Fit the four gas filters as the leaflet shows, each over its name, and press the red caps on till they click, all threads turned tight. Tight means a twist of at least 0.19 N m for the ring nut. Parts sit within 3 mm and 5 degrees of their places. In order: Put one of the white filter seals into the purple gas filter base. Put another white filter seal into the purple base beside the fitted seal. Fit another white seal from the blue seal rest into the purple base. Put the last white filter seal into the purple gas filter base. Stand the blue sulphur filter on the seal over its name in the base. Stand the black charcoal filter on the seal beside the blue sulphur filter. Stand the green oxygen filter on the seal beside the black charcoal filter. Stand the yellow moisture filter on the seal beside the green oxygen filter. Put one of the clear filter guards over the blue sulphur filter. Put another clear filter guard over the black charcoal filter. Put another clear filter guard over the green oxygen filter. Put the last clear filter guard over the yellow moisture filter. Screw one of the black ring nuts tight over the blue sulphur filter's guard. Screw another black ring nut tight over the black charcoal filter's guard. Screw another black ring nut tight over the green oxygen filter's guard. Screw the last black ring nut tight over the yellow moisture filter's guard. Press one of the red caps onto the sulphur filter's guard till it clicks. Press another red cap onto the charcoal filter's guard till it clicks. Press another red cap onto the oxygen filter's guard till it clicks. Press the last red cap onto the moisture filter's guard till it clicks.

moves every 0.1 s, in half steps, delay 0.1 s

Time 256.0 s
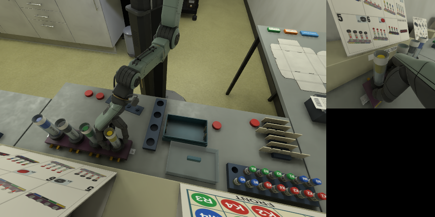C555 R457642306521587455409500459030t519522649i519589650m508554576r487552568e508599426

R502504502502516500500
R504504502502530500500
R506504501500536500500
R506504499500538500500
R506504499502538500500
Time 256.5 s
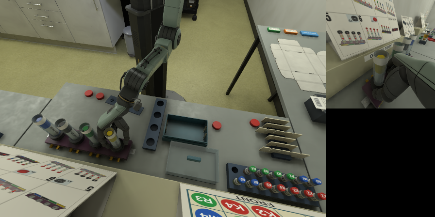C555 R457642306511587451402501480030t519522649i519589650m508554576r487552568e510599425

R504504500502534500500t501515498i502486498
R502502500500522502500t501505499i501495499
Rt501500500i500501500
Rt501499500
R500504500502496500500i500501500
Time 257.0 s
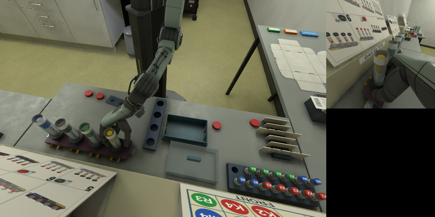C555 R458642306500587450400500500033t519520649i519591650m508554576r487552568e512598421

R498502502502480500500t500499500
R495500507500464500500t500497500i500503500
R493498511498456500500t499493500i500507500m500499504r500499503
R493498511498454500500t500494500i500508500m500500507r500499506
R503498506498468500500i500505500m500500507r500499506
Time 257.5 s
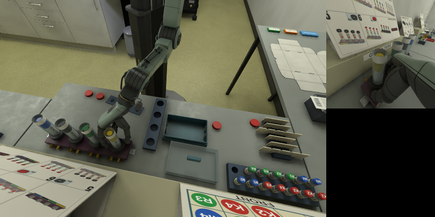C555 R457642308514587453404500472040t519516649i519596650m508554578r487551569e510600426

R518498502500486500500i500501500m500500507r500499506
R524498513500502500500m500499506r500498505
R520500534500514500500m500499505r500498505
R531502539500524500500i501494501m500499503
R547502527500530500500i501492501m500500502
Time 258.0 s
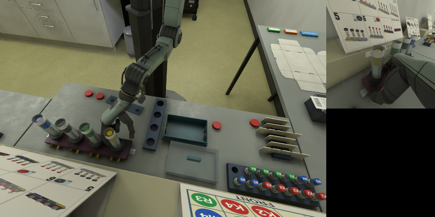C555 R461642313515587453405500469046t520513649i519605649m508553588r487549578e512601431

R557502504500536500500i502490501m500500501
R560502479500540500500i502489500
R553502474500534500500i503489500
R541500487i504488500
R510502515500492498500i502495500
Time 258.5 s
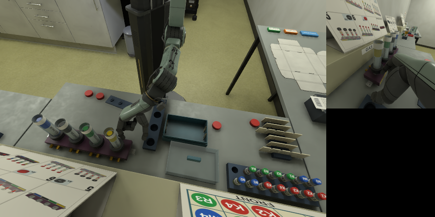C555 R474642313499587450400499501042t519513649i519595650m508553589r487549579e517601430

R466502540500476498500i500503500
R435498548500466498500i499505500
R422498519498462498500i499505500
R419500481498464500500
R446500446500472502500
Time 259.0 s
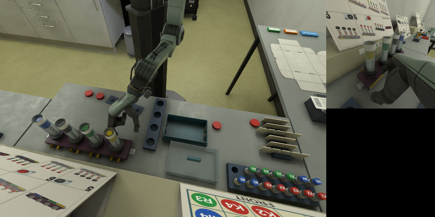C555 R462642319513587452403501475043t519513649i520598650m508553589r487549579e515602438

R478500432500480502500
R507498453500488502500
R522498485
R526498517500506500500
R522498536500516500500
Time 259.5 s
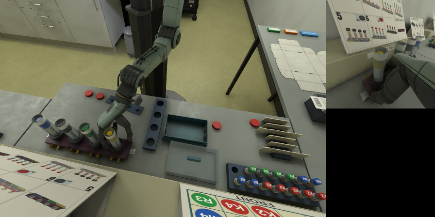C555 R459642309518587454407500463045t519513649i519602650m508553589r487549579e510600428

R534504534500526500500i500495500
R551504522500532500500i501493500
R560502499500538500500i501491501
R562502475500540500500i502490501
R554502476500528500500i503489501
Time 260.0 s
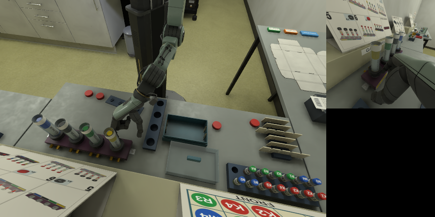C555 R469642315504587450400500492046t520513649i517605650m508553589r487549579e516602434

R539502492i504487500
R502504518502488498500i502495500
R459502543500472498500i500503500
R433496544498464498500i499505500
R421496513500464498500i499505500
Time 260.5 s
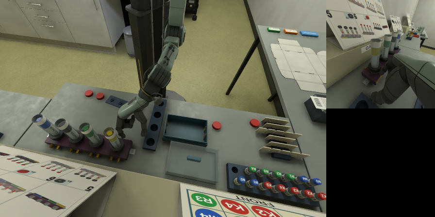C555 R470643319506587451401500487041t520513649i520595650m508553589r487549579e517602436

R423500475500466500500
R451502441500472502500
R484500433500482502500
R511498458500490502500
R525498493500498500500
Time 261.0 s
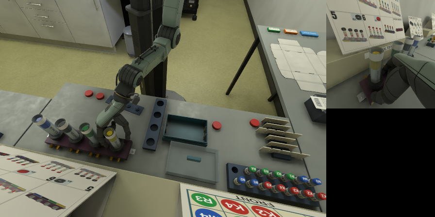C555 R457643309519587454407500463043t519513649i520599650m508553589r487549579e510600429

R525498523498508500500
R518500536498514500500
R513502525500510500500i500494500
R507502509i500493500
Ri501492500
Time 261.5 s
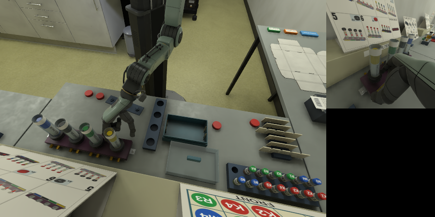C555 R461642314516586452405500469045t520513649i519603650m508553589r487549579e512601433

Ri501492500
Ri502492500
R510500501502502500500
R531502507502516500500i502492500
R551502506500530500500
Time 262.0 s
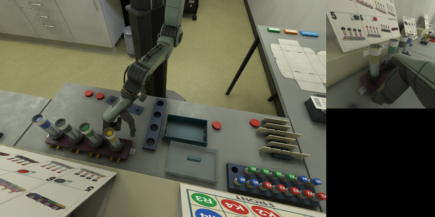C555 R461643314514587453404500471044t520513649i519601650m508553589r487549579e513602433

R561502489500538500500i502491500
R563502471500538500500
R552500478498524500500i503491500
R530502499i503495500
R489504529502486500500i501502500
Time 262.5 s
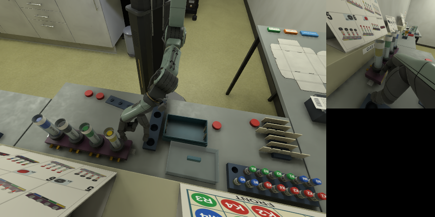C555 R475643312499587450400500501040t520513649i520592650m508553589r487549579e517601430

R453498548500470498500i499506500
R432496538500462498500
R420498503500462500500i499504500
R428500466498468500500
R457502438500476500500
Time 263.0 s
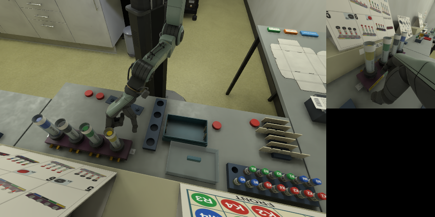C555 R460643318514587452404501472043t519513649i520598650m508553589r487549579e515602437

R491500437500484502500
R516498466500492502500
R526498501500500500500
R523498528498510500500
R526500537500518500500
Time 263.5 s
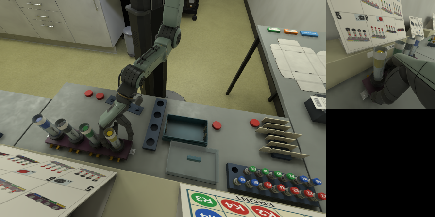C555 R460643310518587454407500464045t520513649i519603650m508553589r487549579e510600429

R542502531502528500500i500493501
R554502512500534500500
R561504487500538502500i501490501
R559504473500538500500i502490500
R548502482500522500500i503488500
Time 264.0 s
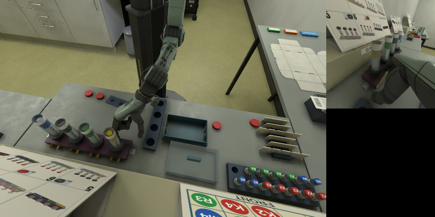C555 R470643315502587451400499495046t520513649i517605650m508553589r487549579e516602433

R528502501500500500500i503489500
R485504530500482498500i501499500
R447498548500468498500i500504500
R427496534500462498500i499506500
R417498497500462500500
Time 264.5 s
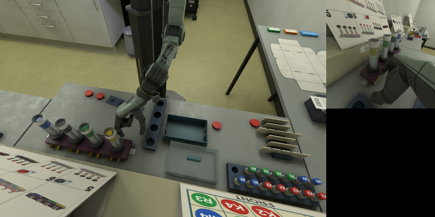C555 R468643320508587451401500485042t520513649i520596650m508553589r487549579e517602437

R431500458498468500500
R464502434500478500500
R497500442500486502500
R519498472
R527498507500502500500
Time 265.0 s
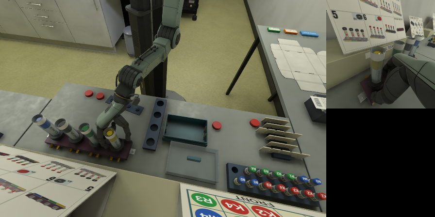C555 R457643308519587454407500462043t519513649i519599650m508553589r487549579e509600428

R524498532500510500500
R528502537500520500500i501496500
R544504529500530500500i501493500
R555502508500536500500i501492500
R562502483500540500500i502490500
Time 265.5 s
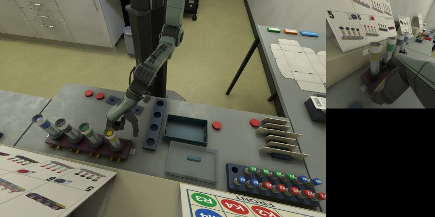C555 R465643315510587451402500480046t520513649i518604649m508553589r487549579e514602435

R557500473500536500500i503490501
R545500485500516500500i504488501
R519502508500496500500i503492500
R476504537500478498500i501500500
R441498549500466498500i499505500
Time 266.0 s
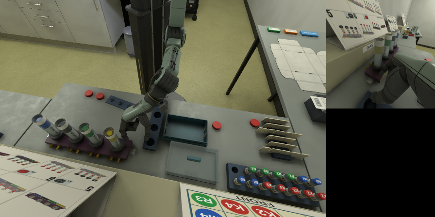C555 R474644315501587451400500497040t520513649i521592650m508553589r487549579e517601432

R425496527500464500500
R418500487500464500500
R438500451500470500500
R472500431498478502500
R502500447498486502500
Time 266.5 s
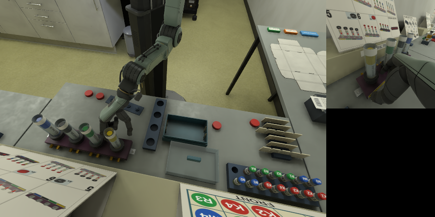C555 R457643313517587453406501466043t519513649i520598650m508553589r487549579e512601433

R522498481
R526498513500504500500
R520500534500512500500
R514502531500512500500
R510500515i500494500
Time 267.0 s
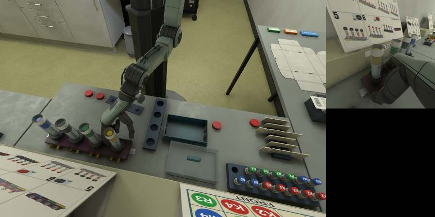C555 R460643313516587453406500467045t519513649i519603650m508553589r487549579e512601432

Ri500493500
hold
Ri501492500
hold
R521502504502512500500i502492500
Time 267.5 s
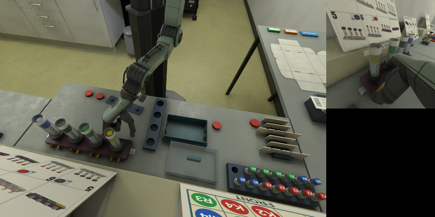C555 R461643314516587452405500468044t520513649i519601650m508553589r487549579e513602434

R543502509502526500500
R558502499500534500500i502492500
R562502479500540500500i502491500
R555502474500532500500i503490500
R543500487498512500500
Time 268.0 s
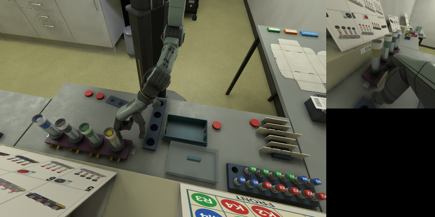C555 R471643314501587451400500498042t520513649i518596650m508553589r487549579e516601432

R508504517500494500500i502499500
R467500542500476498500i500505500
R439496547500464498500i499507500
R424498519500462500500
R419500481498466500500
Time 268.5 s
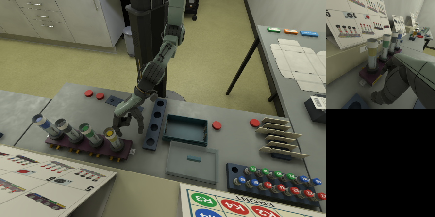C555 R466644320510587452402500481042t519513649i520597650m508553589r487549579e516602438

R444500448498472500500
R478500432500480502500
R507498453500490502500
R524498485
R526500517500506500500
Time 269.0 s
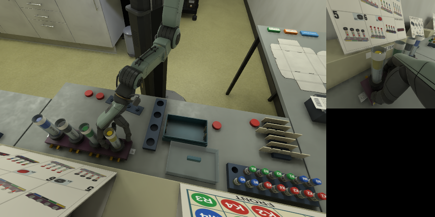C555 R458644308519587454407500462043t520513649i520598650m508553589r487549579e509600428

R522500536500514500500
R534502534500524500500i500495501
R551502522502532500500i500493501
R558502499502538500500i501492501
R562504477500540500500i502490500
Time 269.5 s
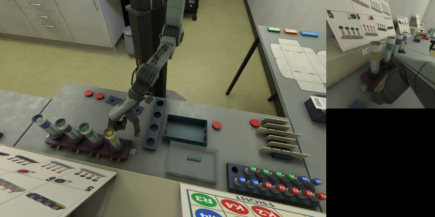C555 R466643315508587451401500483046t520513649i518604650m508553589r487549579e515602435

R552502476500530500500i503490500
R539500492i503488500
R502502520500488498500i501497500
R459500543500472498500i500503500
R433498544498464500500i500505500
